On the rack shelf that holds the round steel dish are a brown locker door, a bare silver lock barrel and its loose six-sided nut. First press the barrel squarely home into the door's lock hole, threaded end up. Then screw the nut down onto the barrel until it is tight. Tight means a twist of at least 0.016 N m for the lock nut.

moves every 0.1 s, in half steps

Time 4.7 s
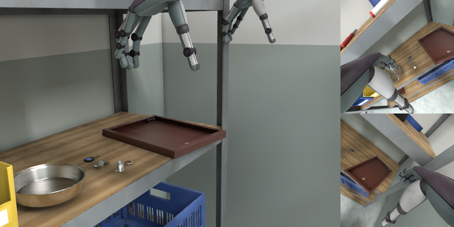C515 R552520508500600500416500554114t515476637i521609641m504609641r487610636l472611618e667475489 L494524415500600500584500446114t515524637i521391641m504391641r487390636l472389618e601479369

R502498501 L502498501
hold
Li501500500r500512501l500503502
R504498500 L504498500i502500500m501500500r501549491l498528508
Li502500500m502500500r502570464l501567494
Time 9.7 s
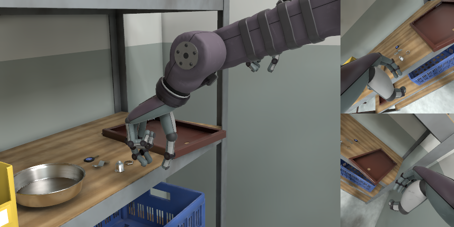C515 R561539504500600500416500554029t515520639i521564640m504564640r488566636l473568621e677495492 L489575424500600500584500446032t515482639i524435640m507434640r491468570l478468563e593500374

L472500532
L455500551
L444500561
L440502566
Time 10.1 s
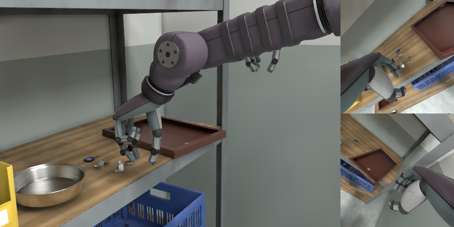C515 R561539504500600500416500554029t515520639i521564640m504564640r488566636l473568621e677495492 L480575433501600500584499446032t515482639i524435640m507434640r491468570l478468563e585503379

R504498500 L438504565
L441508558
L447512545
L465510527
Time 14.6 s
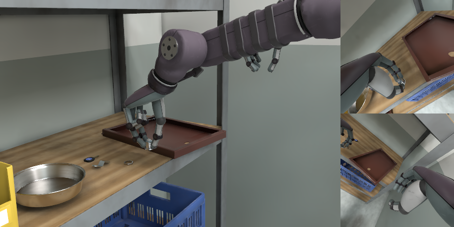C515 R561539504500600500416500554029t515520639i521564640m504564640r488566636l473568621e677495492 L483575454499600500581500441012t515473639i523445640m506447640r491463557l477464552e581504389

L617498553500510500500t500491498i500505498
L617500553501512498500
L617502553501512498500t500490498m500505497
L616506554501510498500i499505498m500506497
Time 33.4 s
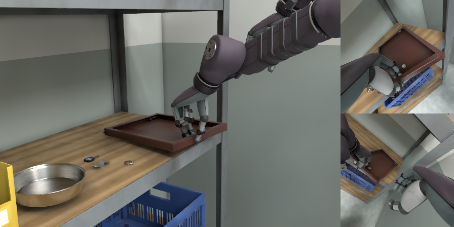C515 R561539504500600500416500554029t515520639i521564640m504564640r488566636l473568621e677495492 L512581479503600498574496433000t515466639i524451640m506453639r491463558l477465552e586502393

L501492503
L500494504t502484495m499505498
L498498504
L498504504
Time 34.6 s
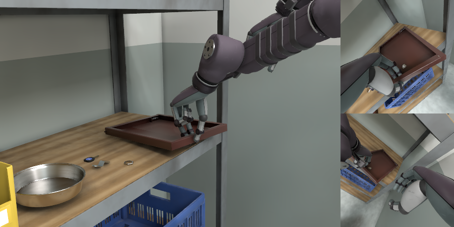C515 R561539504500600500416500554029t515520639i521564640m504564640r488566636l473568621e677495492 L511581480504600497574496433000t515466639i524451640m506453640r491463558l477465552e586502393

L506504502
L508502506i496513493
L508500506
L509498504
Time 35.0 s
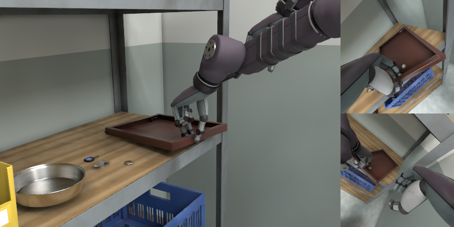C515 R561539504500600500416500554029t515520639i521564640m504564640r488566636l473568621e677495492 L512581480503600497574496433000t514466639i523451640m506453640r491463558l477465552e586502393

hold
L506498500
L504500500
L503502499
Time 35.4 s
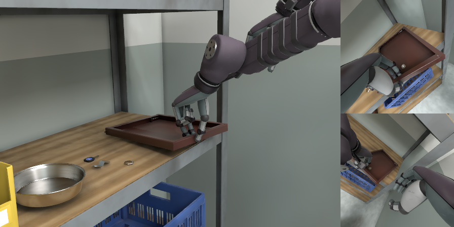C515 R561539504500600500416500554029t515520639i521564640m504564640r488566636l473568621e677495492 L513581480504600497574496433000t514466639i523451640m506453640r491463558l477465552e586502393

L500504496
L496502494
L497500492
L499496493
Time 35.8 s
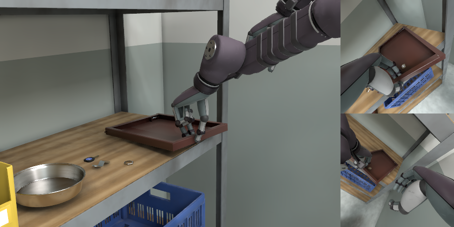C515 R561539504500600500416500554029t515520639i521564640m504564640r488566636l473568621e677495492 L512581480504600498574496433000t515466639i523452640m506453640r491463558l477465552e586502393

hold
hold
L503496499
L504500502
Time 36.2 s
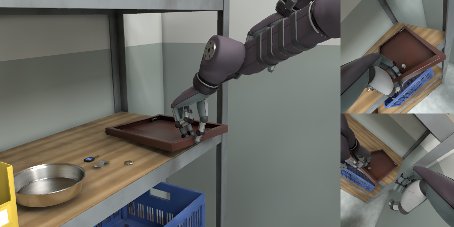C515 R561539504500600500416500554029t515520639i521564640m504564640r488566636l473568621e677495492 L512582479504600497574495433000t514466639i523451640m506453640r491463558l477465552e586502392

L505500504
L508498508
L508494506
L507492503
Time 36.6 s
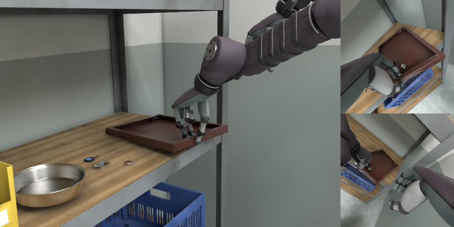C515 R561539504500600500416500554029t515520639i521564640m504564640r488566636l473568621e677495492 L513582480504600497574496433000t514466639i523451640m506453640r491463558l477465552e586502393

hold
L503492497
L502496496
L502500496
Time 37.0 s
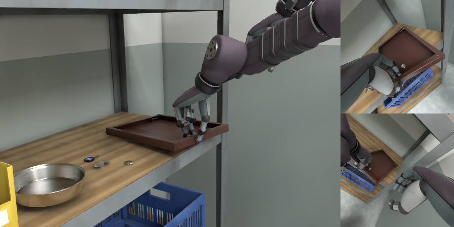C515 R561539504500600500416500554029t515520639i521564640m504564640r488566636l473568621e677495492 L513582480504600497574496433000t514466639i523451640m506453640r491463558l477465552e586501393

L499502497
L499502497
L499500497
hold
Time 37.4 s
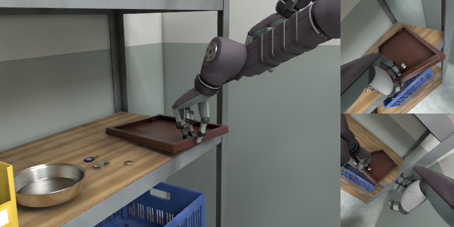C515 R561539504500600500416500554029t515520639i521564640m504564640r488566636l473568621e677495492 L513583479504600497574496433000t514466639i523451640m506453640r491463558l477465552e586502393

hold
hold
L501500498501500503500
L503504499503500503500
L503506499505500504500
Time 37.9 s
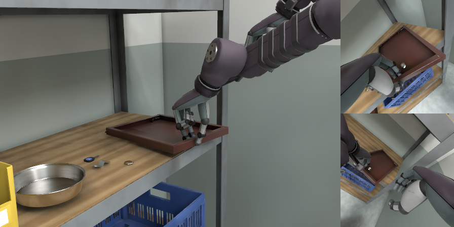C515 R561539504500600500416500554029t515520639i521564640m504564640r488566636l473568621e677495492 L513583479503600497574496433000t514466639i523451640m506453640r491463558l477465552e586502393

L503506499
L503512499
L502512501
L496502505502498501500
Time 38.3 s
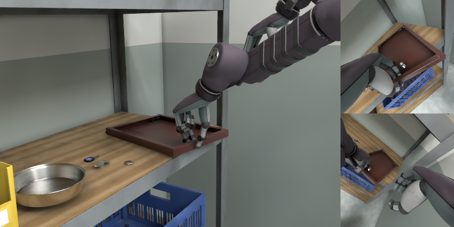C515 R561539504500600500416500554029t515520639i521564640m504564640r488566636l473568621e677495492 L513585479502600499574498433000t514466639i523452639m506453640r491463558l477465552e587501393

L488492512502494501500
L476492527502488501500
L468494535500484500500t503487496i498509496m500504498
L478496528499486502500t501496499i499503499m500502499
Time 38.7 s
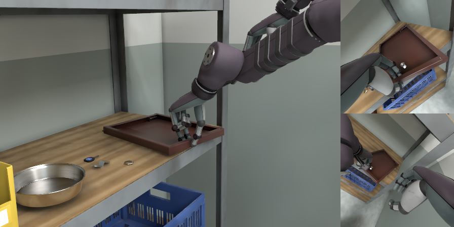C515 R561539504500600500416500554029t515520639i521564640m504564640r488566636l473568621e677495492 L509585483502600499578498437000t514466639i523452639m506452640r491463558l477465552e584503397

L489496515t500501500i500499500m500499500
Lt500503500i500497500m500498500
L500496500502500501500t501504500i500495500m500495500
Lt501513500i501487500m500485500r500502505l500502504
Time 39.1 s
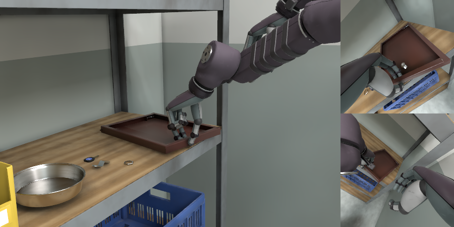C515 R561539504500600500416500554029t515520639i521564640m504564640r488566636l473568621e677495492 L507585485501600499580498440006t514470639i523448640m506449640r491463558l477465552e584503399

Lt501512500i500488500m500485500r500502506l500502505
Lt501506500m500491500r500502506l500502506
Lm500499500r500502506l500501505
Lr500502506l501501505
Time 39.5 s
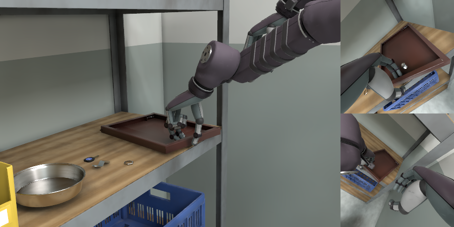C515 R561539504500600500416500554029t515520639i521564640m504564640r488566636l473568621e677495492 L507585485501600499580498440029t515480639i523436640m506435640r491466565l477467558e584503399

hold
Li500501501l500501502
hold
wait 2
L503490499t500502501i500498500m501498501
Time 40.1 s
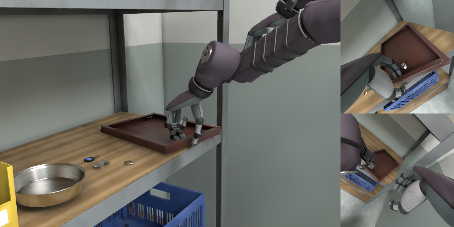C515 R561539504500600500416500554029t515520639i521564640m504564640r488566636l473568621e677495492 L507585485501600499580498440028t515479639i523437641m506437640r491468570l478469563e584503399

L503480499
L500470500501500503500t500501500m500499500
L499466502
L493468506
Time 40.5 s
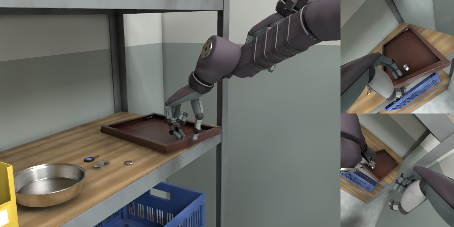C515 R561539504500600500416500554029t515520639i521564640m504564640r488566636l473568621e677495492 L507582485501600499580499440031t515481640i523435641m506435641r491468570l478469563e584503398

L490472509502500501500
L491482507
hold
hold
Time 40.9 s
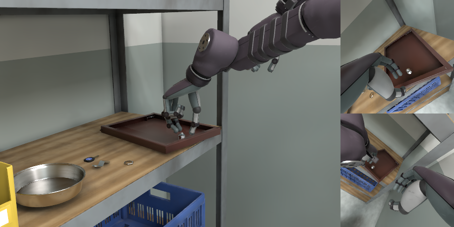C515 R561539504500600500416500554029t515520639i521564640m504564640r488566636l473568621e677495492 L505577487500600500580500440031t515481640i523435641m506435640r491468570l478469563e584503399

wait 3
Lt500501500i500498500
Lt500510502i500487502m499509495
Lt500525502i497472502m499526472
Lt500536499i496464500m500528457
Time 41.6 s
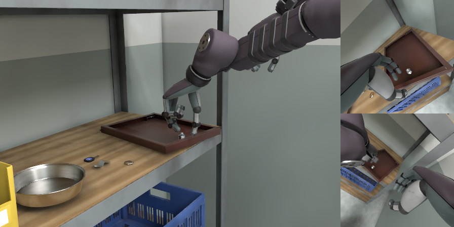C515 R561539504500600500416500554029t515520639i521564640m504564640r488566636l473568621e677495492 L505577487500600500580500440044t515493642i523419643m505450629r491468570l478469563e584503399

Lt501528497i494471498m501514457
Lt500517495i494485497m501504475
Lm501502489
Lm501501493
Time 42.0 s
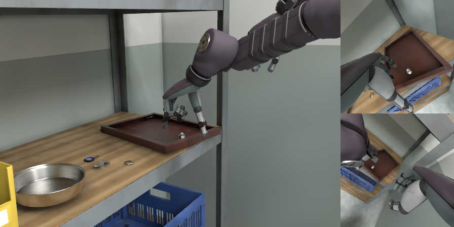C515 R561539504500600500416500554029t515520639i521564640m504564640r488566636l473568621e677495492 L505577487500600500580500440080t515523637i515391640m506466585r491468570l478469563e584503399

hold
Lt500501500m500499497
hold
hold
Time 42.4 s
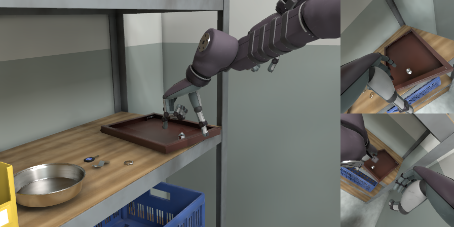C515 R561539504500600500416500554029t515520639i521564640m504564640r488566636l473568621e677495492 L505577487500600500580500440082t515525637i515391640m507465580r491468570l478469563e584503399

hold
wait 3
L501498498t500497501i500502500
L492494492499496502500t500481502i500513500
L482492482499490502500t500482502i500513500
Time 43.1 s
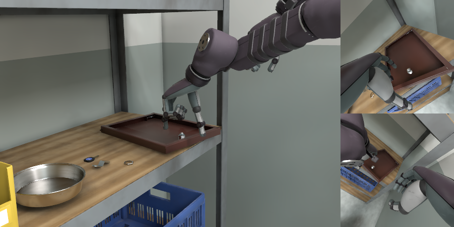C515 R561539504500600500416500554029t515520639i521564640m504564640r488566636l473568621e677495492 L504577486500600500581500441065t515512639i515400640m507465580r491468570l478469563e584503399

L469490470500482500500t499487501i500512500
L460490462500478500500t500492500i500513500
L452492459500476500500t501488493i500513496
L449496455500474500500t500485482i500512489
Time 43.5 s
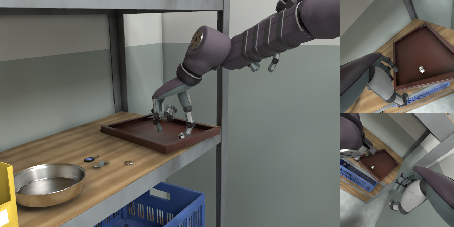C515 R561539504500600500416500554029t515520639i521564640m504564640r488566636l473568621e677495492 L498576480500600500587500450044t515499638i515415639m507465580r491468570l478469563e583504399

L449498455500474500500i500512484
L449500455500474500500t499491490i500511488
L451500456499474502500i501511494
L452500454499474502500t500495500i500503499
